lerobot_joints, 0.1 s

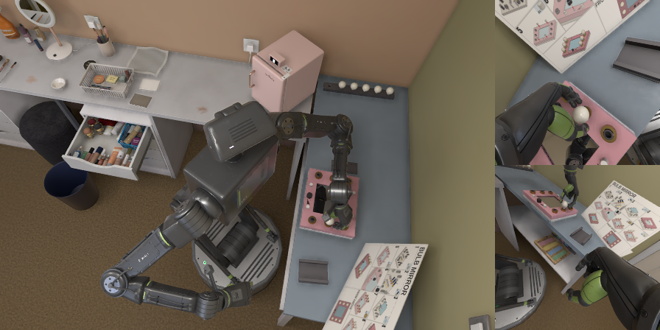R joints -40 56 22 135 86 -62 -24, 237 -244 119, -18 20 -96, 65 76 3, 26, tips 15 18 124, 15 75 126, 6 43 74, -10 40 66, -21 39 59. L joints 40 52 -60 125 45 -89 68, 359 193 85, -35 -4 -93, -93 -9 36, 42, tips 16 -18 125, 24 -75 125, 7 -75 125, -10 -40 66, -21 -39 59. Torso joints 441. Base. Camera 406 -414 1441, -31 38 -87, 78 62 0
{"right_j1.pos": -40.2, "right_j2.pos": 56.5, "right_j3.pos": 21.6, "right_j4.pos": 135.2, "right_j5.pos": 85.8, "right_j6.pos": -62.2, "right_j7.pos": -24.4, "right_grip.pos": 28, "right_thumb_x.pos": 14.8, "right_thumb_y.pos": 17.9, "right_thumb_z.pos": 124.3, "right_index_x.pos": 15.0, "right_index_y.pos": 75.4, "right_index_z.pos": 125.7, "right_middle_x.pos": 6.4, "right_middle_y.pos": 43.3, "right_middle_z.pos": 74.0, "right_ring_x.pos": -9.9, "right_ring_y.pos": 39.7, "right_ring_z.pos": 65.7, "right_little_x.pos": -21.0, "right_little_y.pos": 39.2, "right_little_z.pos": 59.4, "left_j1.pos": 40.2, "left_j2.pos": 52.4, "left_j3.pos": -60.5, "left_j4.pos": 124.7, "left_j5.pos": 44.8, "left_j6.pos": -89.2, "left_j7.pos": 67.9, "left_grip.pos": 44, "left_thumb_x.pos": 15.5, "left_thumb_y.pos": -18.0, "left_thumb_z.pos": 124.5, "left_index_x.pos": 23.9, "left_index_y.pos": -75.3, "left_index_z.pos": 125.2, "left_middle_x.pos": 6.5, "left_middle_y.pos": -75.3, "left_middle_z.pos": 125.1, "left_ring_x.pos": -9.8, "left_ring_y.pos": -39.9, "left_ring_z.pos": 66.1, "left_little_x.pos": -21.0, "left_little_y.pos": -39.5, "left_little_z.pos": 59.4, "t1.pos": 441.0, "forward.pos": 0.0, "left.pos": 0.0, "turn_left.pos": 0.0}

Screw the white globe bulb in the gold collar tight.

{"right_j1.pos": -40.2, "right_j2.pos": 56.5, "right_j3.pos": 21.5, "right_j4.pos": 135.2, "right_j5.pos": 85.8, "right_j6.pos": -62.2, "right_j7.pos": -24.5, "right_grip.pos": 27, "right_thumb_x.pos": 14.8, "right_thumb_y.pos": 17.5, "right_thumb_z.pos": 124.3, "right_index_x.pos": 15.0, "right_index_y.pos": 75.1, "right_index_z.pos": 125.7, "right_middle_x.pos": 6.4, "right_middle_y.pos": 43.4, "right_middle_z.pos": 74.2, "right_ring_x.pos": -9.9, "right_ring_y.pos": 39.8, "right_ring_z.pos": 65.8, "right_little_x.pos": -21.6, "right_little_y.pos": 39.2, "right_little_z.pos": 59.0, "left_j1.pos": 37.9, "left_j2.pos": 48.7, "left_j3.pos": -58.1, "left_j4.pos": 125.0, "left_j5.pos": 41.4, "left_j6.pos": -100.7, "left_j7.pos": 95.9, "left_grip.pos": 45, "left_thumb_x.pos": 15.5, "left_thumb_y.pos": -18.1, "left_thumb_z.pos": 124.5, "left_index_x.pos": 23.9, "left_index_y.pos": -75.3, "left_index_z.pos": 125.2, "left_middle_x.pos": 6.5, "left_middle_y.pos": -75.3, "left_middle_z.pos": 125.0, "left_ring_x.pos": -9.9, "left_ring_y.pos": -40.0, "left_ring_z.pos": 65.7, "left_little_x.pos": -20.8, "left_little_y.pos": -39.5, "left_little_z.pos": 59.5, "t1.pos": 441.5, "forward.pos": -0.1, "left.pos": 0.0, "turn_left.pos": 0.0}
